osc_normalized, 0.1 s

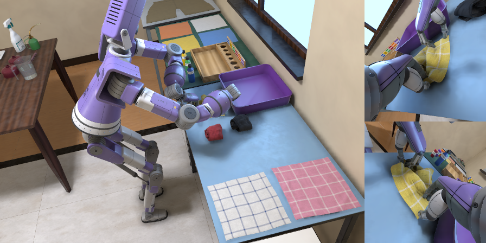R 534 -48 776, 5 7 -100, -25 97 6, 38, tips 15 20 124, 21 73 125, 4 73 125, -12 74 122. L 387 10 776, -4 14 -99, -93 -37 -2, 0, tips 16 -41 123, 21 -57 125, 4 -56 125, -13 -52 122. Base. Camera 203 -1318 1876, 6 75 -66, 97 -20 -13

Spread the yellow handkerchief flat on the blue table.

[0.000, 0.000, 0.006, 0.000, 0.000, 0.000, 0.22, 0.000, 0.000, 0.000, 0.000, 0.000, 0.000, 0.000, 0.000, 0.000, 0.000, -0.025, 0.000, 0.000, 0.000, 0.000, 0.000, 0.000, 0.000, 1.00, 0.000, 0.000, 0.000, 0.000, 0.000, 0.000, 0.000, 0.000, 0.000, 0.000, 0.000, 0.000, 0.000, 0.000, 0.000]
